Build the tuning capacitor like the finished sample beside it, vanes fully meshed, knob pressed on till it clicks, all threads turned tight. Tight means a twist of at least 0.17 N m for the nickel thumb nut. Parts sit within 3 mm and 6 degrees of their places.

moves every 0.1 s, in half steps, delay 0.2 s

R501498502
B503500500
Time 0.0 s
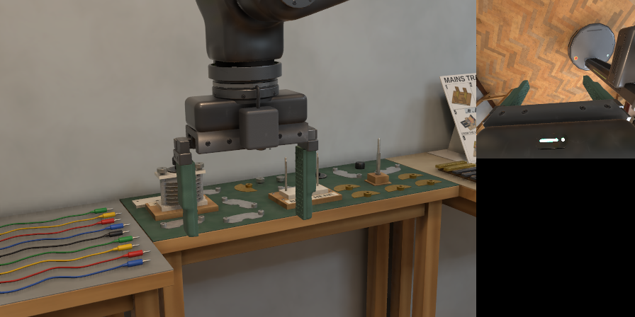C514 R495553392500600500595500531110e578461414

B509499501
B519497502
B529495503
B538494504
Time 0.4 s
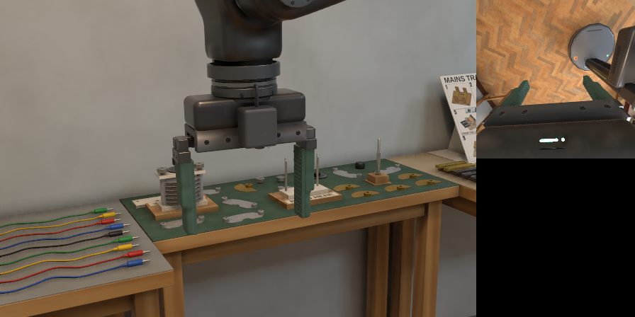C514 R494553396500600501595500532110e577461417

R501500504 B546494505
B553493506
B558492507
B563491507
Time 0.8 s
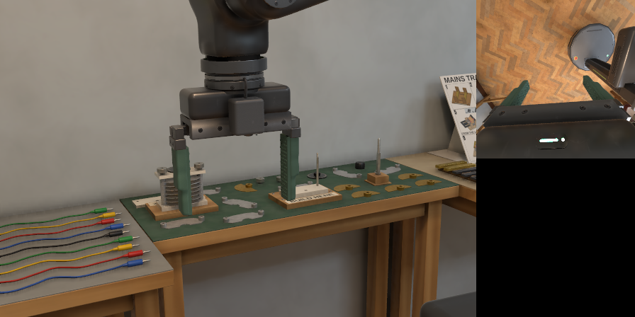C514 R490554415500600500594500533110e574461436

B567490508
B569490508
B569490508
B569490507
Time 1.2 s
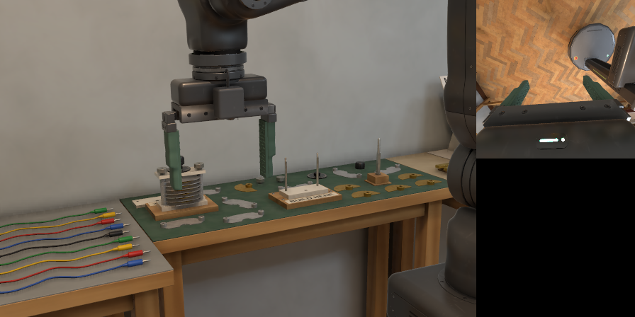C514 R485553441500600500594500535110e568461463

B567490507
B564491507
B559492507
B553492506
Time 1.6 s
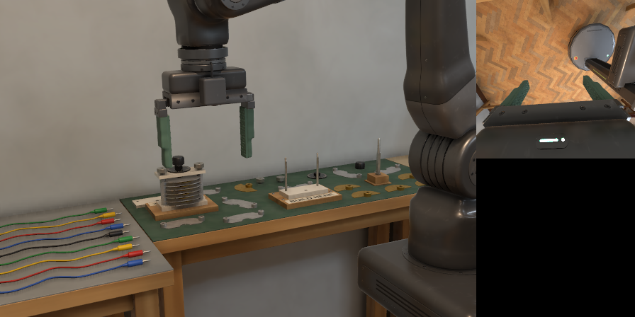C514 R480553464500600500593500537110e562461490

B546493505
B538494504
B530496504
B521497503
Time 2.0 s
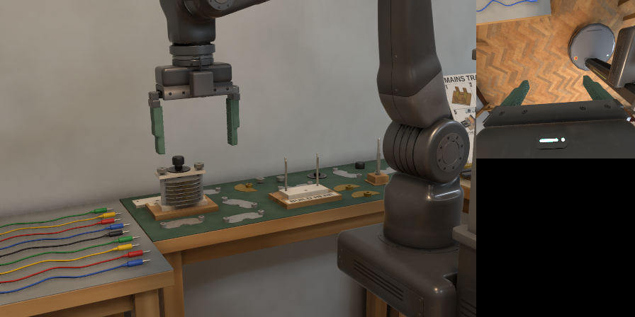C514 R475553482500600500592500539110e557461510

B511499501
hold
hold
hold
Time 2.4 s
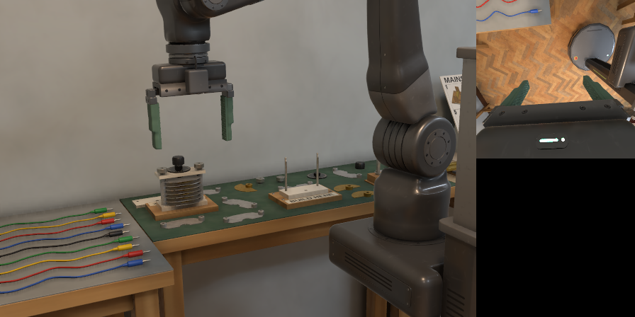C514 R474554487500600500592500539110e555461515

hold
hold
hold
hold
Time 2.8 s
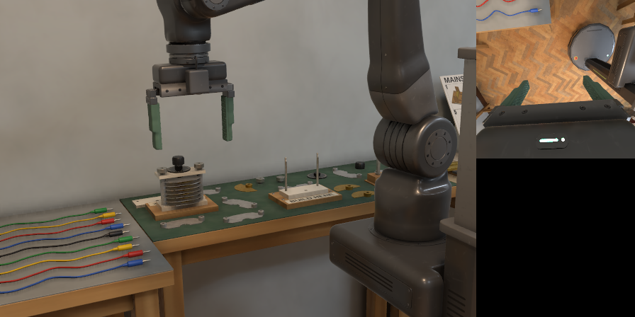C514 R474553486500600500592500539110e555461515

R501502528500500500460
R502506558500500500460
R503510585500500500460
R506512601502500501500
R511512607502500501460
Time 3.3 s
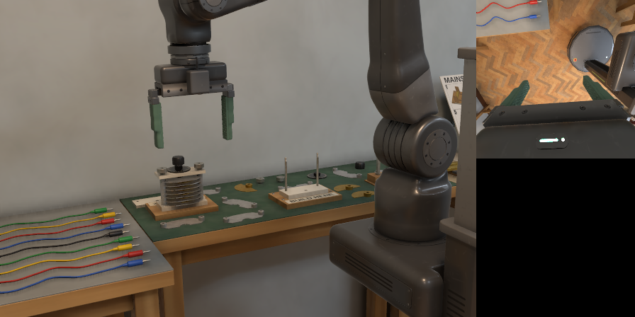C514 R474555497500600500592500539100e557460518

R515512606502500501460
R518512605504500501468
R522514606
R526514606
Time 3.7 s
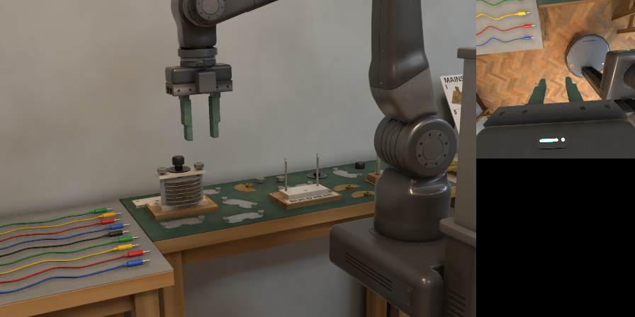C514 R477558519500600501592500539027e560459524

R531514603
R536514601504500501500
R539514599
R544514597
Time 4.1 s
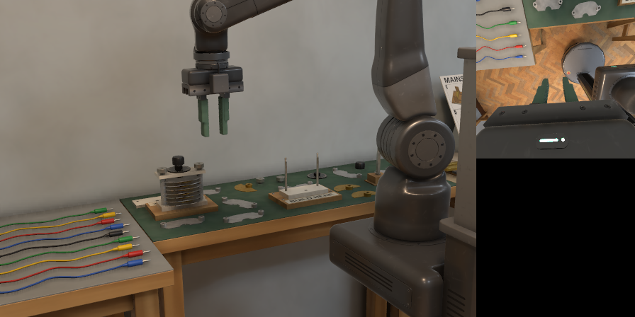C514 R483561541499600502592500539027e564459528

R548514596502500501500
R553514594504500501500
R556514590
R561514588
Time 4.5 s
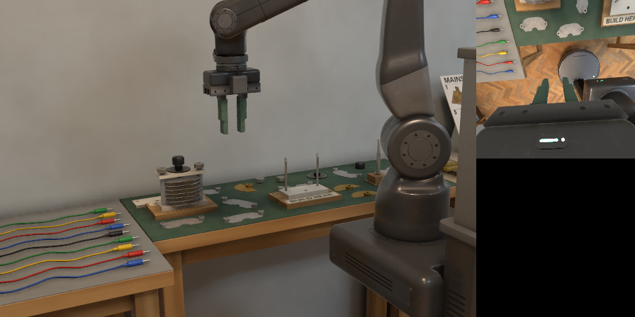C514 R493564561498600503592500539027e567458530

R565514585
R570514582504500501500
R573514579
R575514573
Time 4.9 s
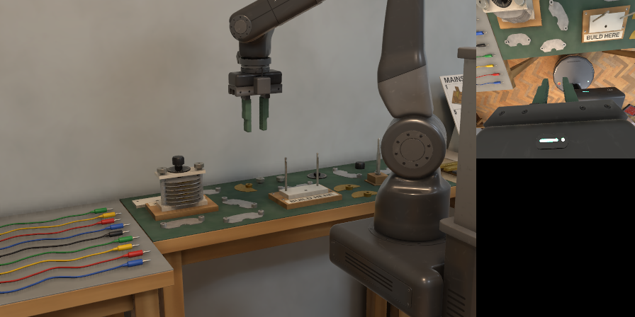C514 R508568582497600505592501539027e570458532

R574514569
R565512558503500499500
R551508542
R528504522
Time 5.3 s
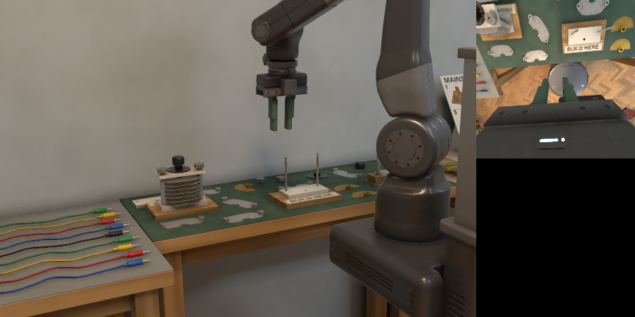C514 R521571594497600505592501539027e571458534

hold
hold
R500498500502500501500
hold
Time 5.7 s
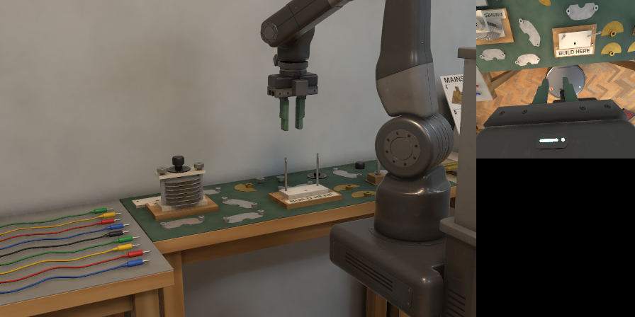C514 R525571597498600506592500540027e572458534

hold
R488512498493498496500
R473524497484496492500
R458538499476494490500
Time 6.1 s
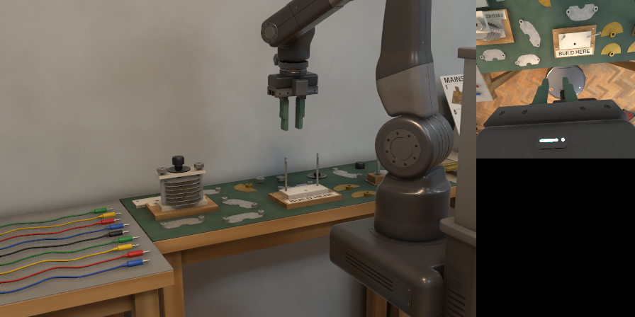C514 R524572597498600505592500540027e570458535

R450546498471494486500
R448558497469492485500
R450568498471492486500
R457578496475494487500
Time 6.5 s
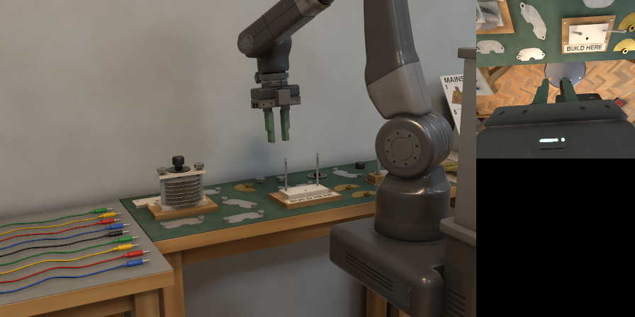C514 R513584596509598482589500545027e552463550

R463586496478496489500
R475592498484496492500
R484592499489496496500
R494578498
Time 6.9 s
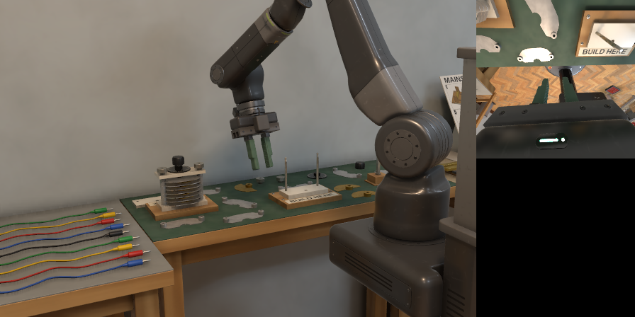C514 R506600596518594469588499548027e532475565

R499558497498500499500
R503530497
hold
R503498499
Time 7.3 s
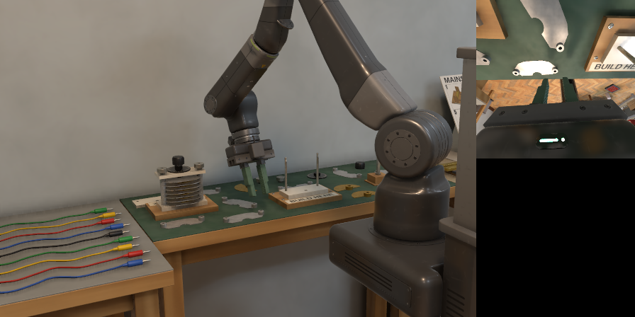C514 R505613596519592467587500549027e524483571

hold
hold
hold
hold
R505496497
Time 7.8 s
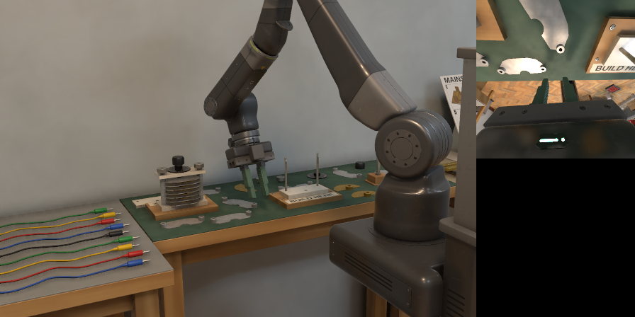C514 R505613596519592467587500549027e524483571

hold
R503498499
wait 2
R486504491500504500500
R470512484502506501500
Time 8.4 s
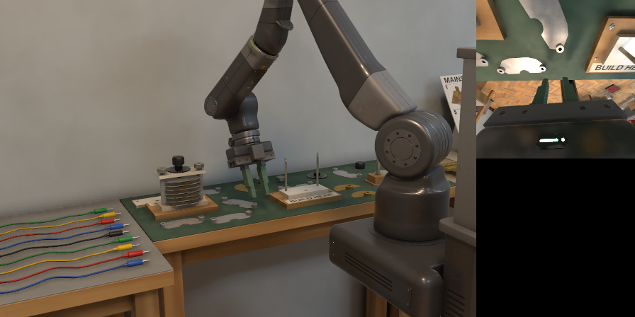C514 R505613596519592467587500549027e524482571

R470528484502506501500
R480538489
R491536495
R499524497499502502500
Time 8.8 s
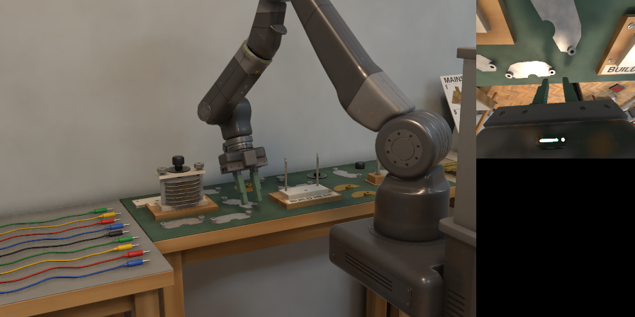C514 R499618593518593467589499545027e519486571

R503512499
hold
hold
R503498499500500500472
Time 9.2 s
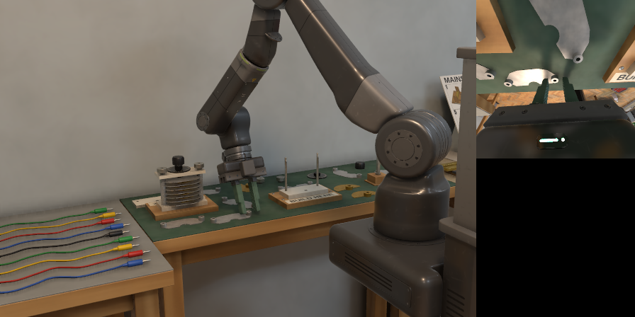C514 R499622593517593466589500545027e517488573

hold
hold
hold
hold
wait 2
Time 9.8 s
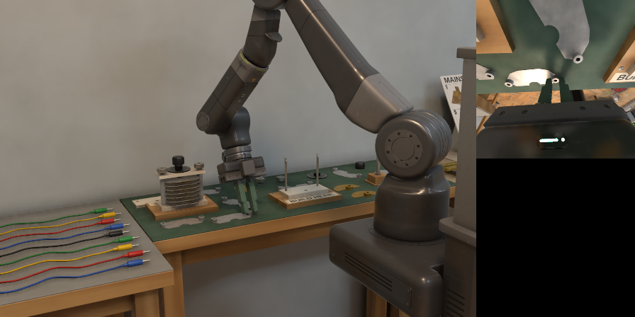C514 R499622593517593466589500545014e517488573

hold
R503472499
R503444499
R508418503
R512406508
R525402519
R539408528
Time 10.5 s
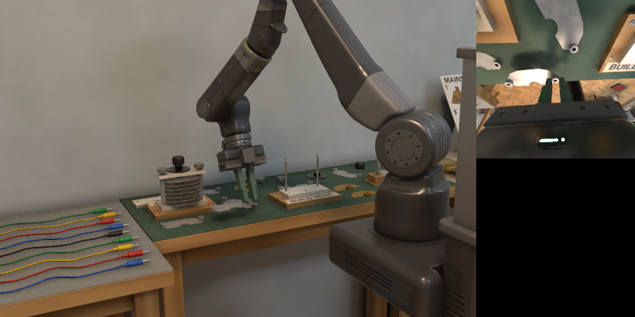C514 R500607594517593467589500545014e526480567

R556426540500502500500
R568444550500504500500
R576464557
R581480561501502498500
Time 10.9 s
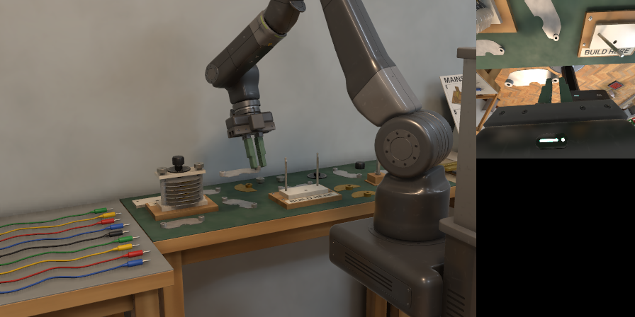C514 R508592600516593466590500544014e538472565

R582492563501504498500
R582498563
R584500564500502500500
R583500561500502500500
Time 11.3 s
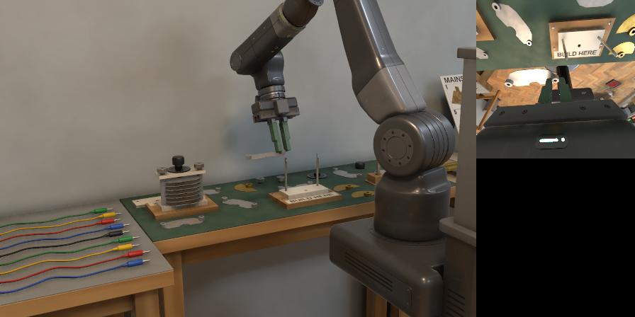C514 R525588614515593466591500541014e546472572

R573500554501504498500
R559500543
R539506528
R521512513502500501500
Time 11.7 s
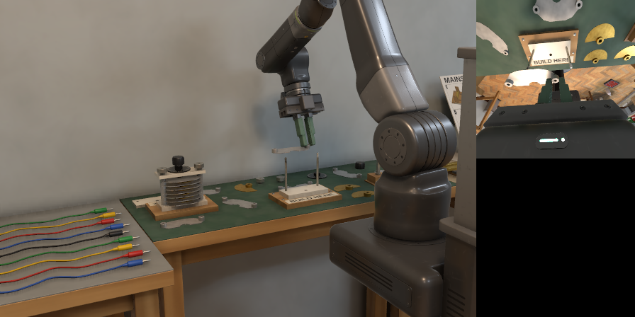C514 R541588626515592465592500539014e552474579

R509512505
hold
R501504498
hold
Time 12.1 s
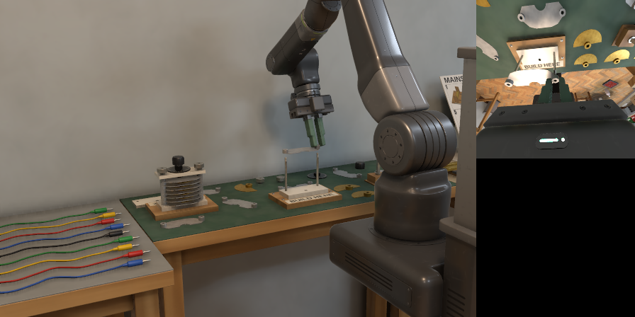C514 R546590630515593465592500539014e552475582

R499502497
hold
hold
hold
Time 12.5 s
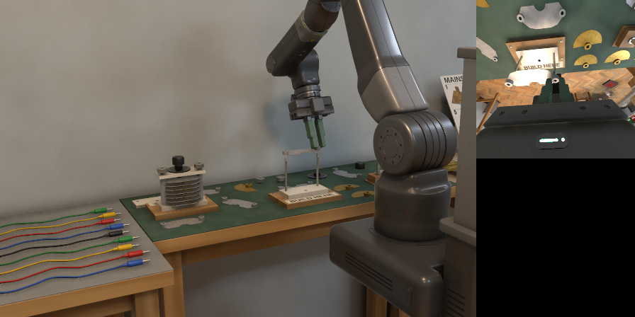C514 R546591630515593466592500539014e552475582

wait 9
R501502498
R501506498
R501508498
R501510498
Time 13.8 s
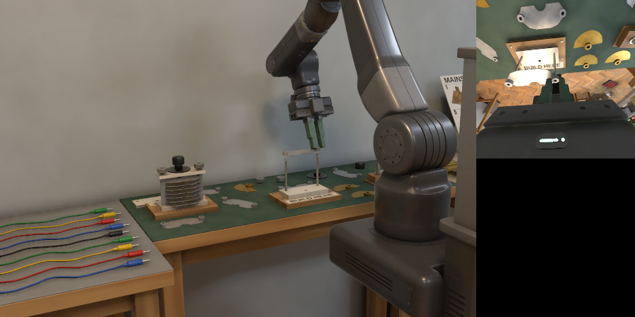C514 R546592630515593466592500539014e552475582

R501510498
R501512496
hold
R501512496
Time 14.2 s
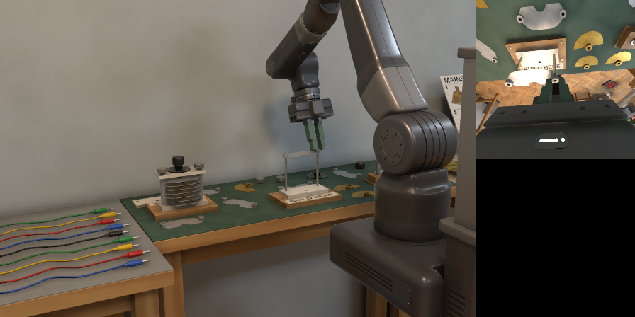C514 R546593630515593466592500539014e552476583

hold
hold
R501502496
R501494496
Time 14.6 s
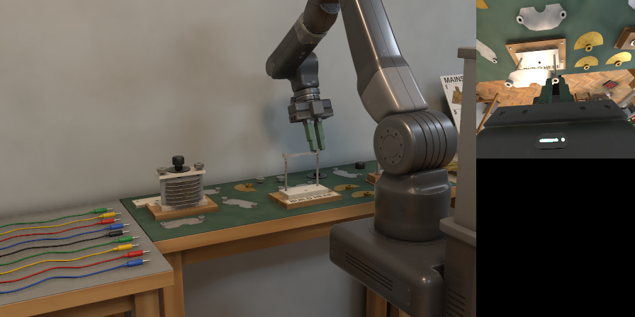C514 R545593630515593466592500539014e552476583

R501490496
R501490496
R501492496
R501494498
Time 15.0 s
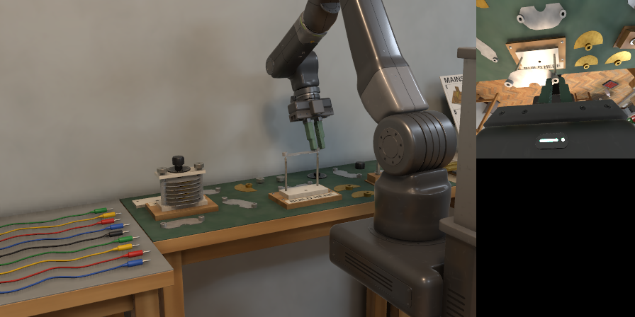C514 R546592629515593466592500539014e552475582

hold
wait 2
R501500498502500501500
R501500498506500502500
R501500496506500502500
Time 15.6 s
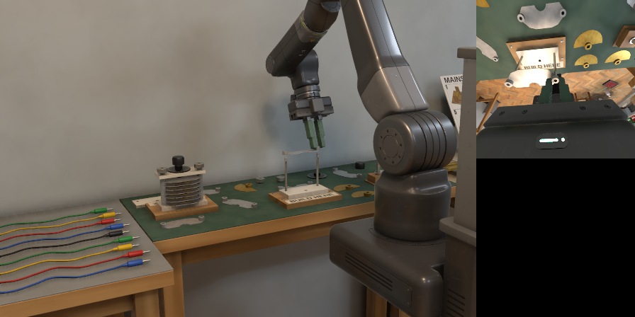C514 R546591629515593466592500539014e552475582

R503498497506500502500
R503500499508500503500
R501500498507500504500
R501500496505500504500
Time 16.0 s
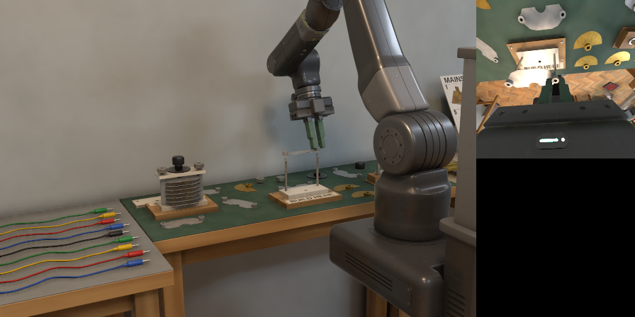C514 R546591629513595470592499539014e553474579

R501498496506500502500
R501500498506500502500
R501500496506500502500
R501500496508500503500
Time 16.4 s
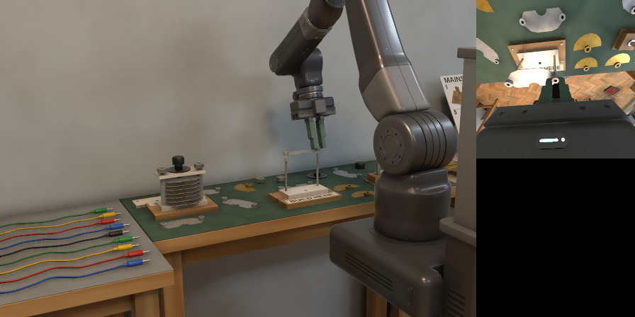C514 R546591629511596474592500539014e554472577

R501500496508500503500
R501504498
R501508498
R501512498
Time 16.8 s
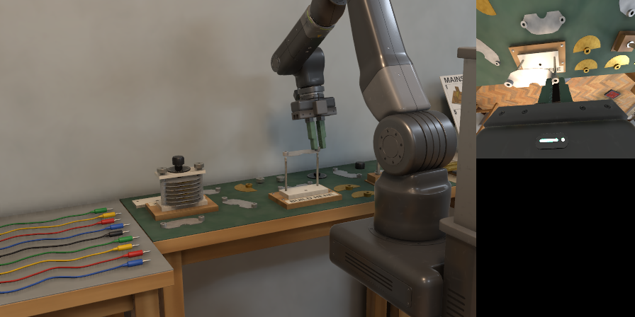C514 R546592629510597478592499539014e555471576

R501512498
R501508498
hold
hold
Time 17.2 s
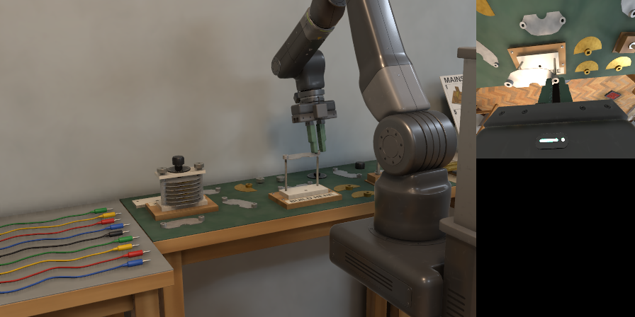C514 R546594629510597478592499539014e554472577

hold
R503518499
R501540498
R501558498
R501562498
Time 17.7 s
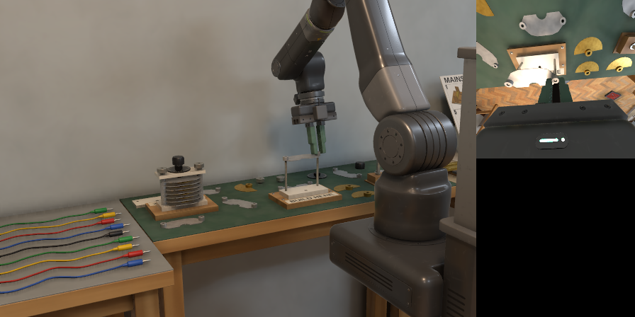C514 R546597629510597478592499539014e553474580

R501562498
R501556498
R501542498
R501526498
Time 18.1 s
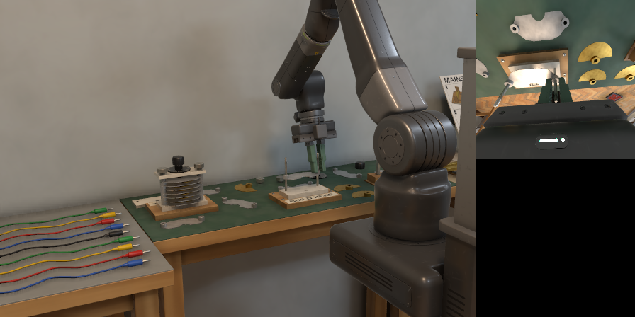C514 R546611629510597478592499539014e549480588

R501512498
hold
hold
hold
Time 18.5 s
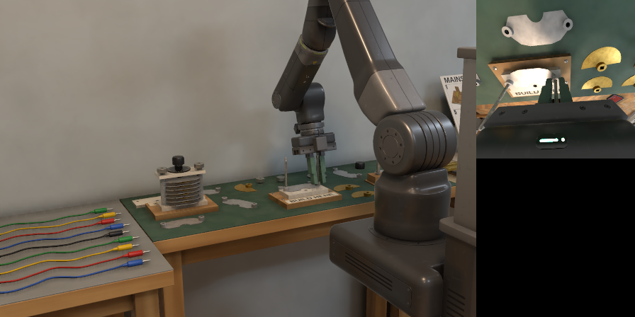C514 R546616629510597478592499539014e548482590

R501498498500500500512
hold
hold
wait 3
R503484499
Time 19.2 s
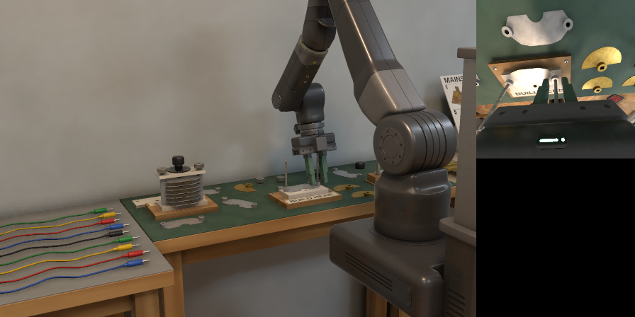C514 R546616629510597478592499539026e548482590

R503460499
R501430498
R501406498
R504396501
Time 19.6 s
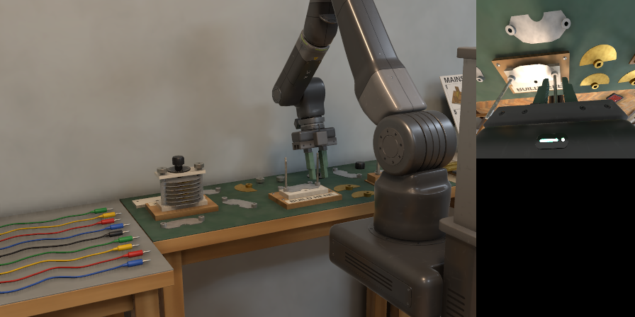C514 R546608629510597478592499539026e550478585

R511398506502500501500
R534420518504502501504
R565456534508504503500
R586486546511504506500
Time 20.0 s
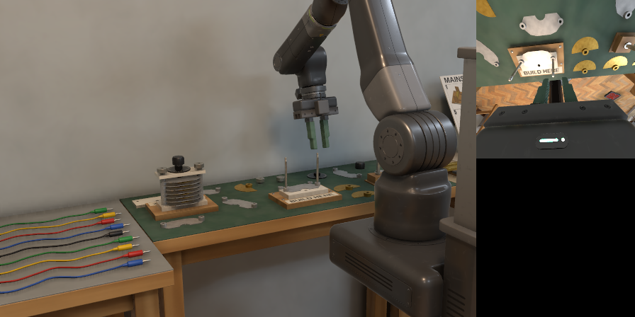C514 R551586632509598481593499538026e557470574

R589498549513504506500
R581498542511504504500
R565500532509504503500
R552500526508502503500
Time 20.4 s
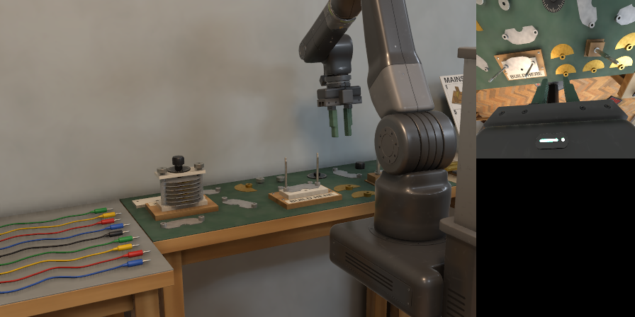C514 R567586641505599488594500535030e566469576

R547500524508502501500
R546500526508502501500
R548500527508502503500
R549500525506502502500
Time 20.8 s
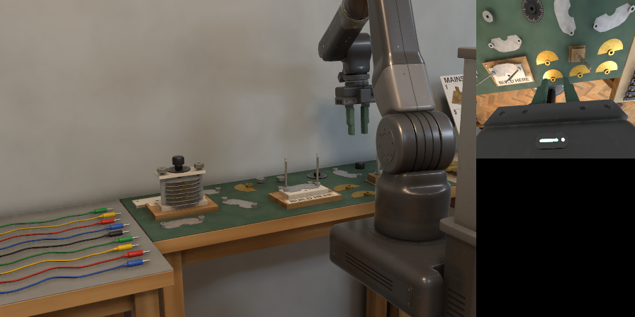C514 R577586647503600493594500534030e571470578

R547502522506502502500
R545504523508502503500
R543508523508502503500
R533508515
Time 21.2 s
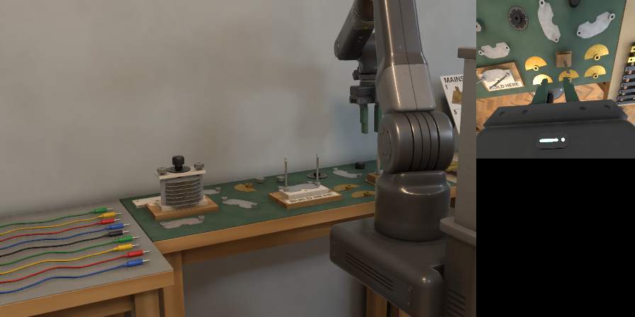C514 R588587652500600498595500532030e575471581

R515502507503502499500
hold
hold
hold
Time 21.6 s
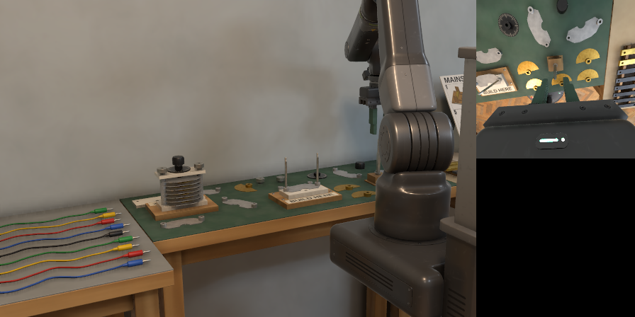C514 R592588655500600500595500531030e577472583

hold
hold
R497498495
hold
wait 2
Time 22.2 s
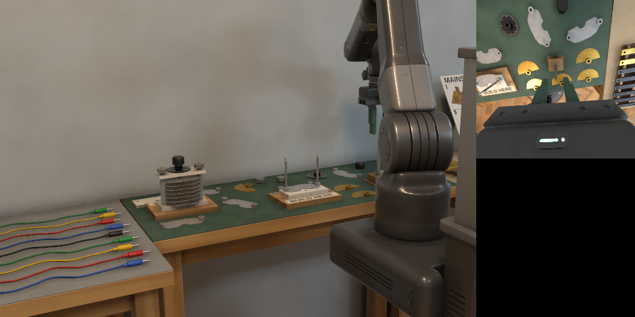C514 R592588654500600500595500531030e577472583

R501520498
R501540498
R499554497
R499558497
R499558497
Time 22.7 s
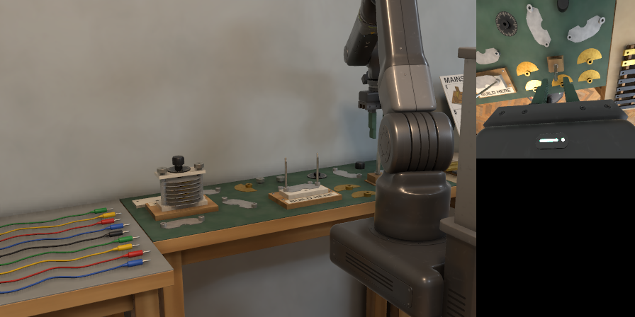C514 R592593655500600500595500531030e577475587

R501550498
R499538497
R499526497
R499512497
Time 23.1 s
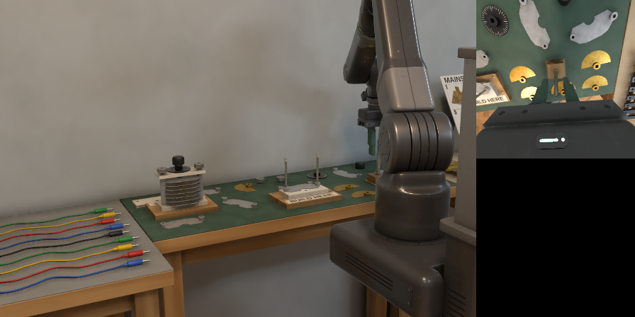C514 R592606655500600500595500531030e577479594

hold
hold
R501498498500500500470
hold
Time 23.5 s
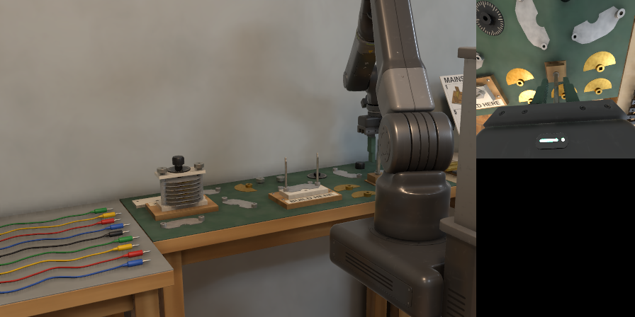C514 R592608655500600500595500531030e577480595

R499498497
hold
hold
hold
hold
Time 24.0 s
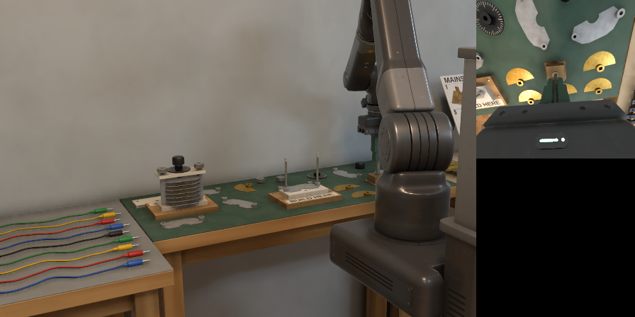C514 R592608655500600500595500531007e577480595

hold
R501476498
R499452497
R497432495
R490420492
R475410485
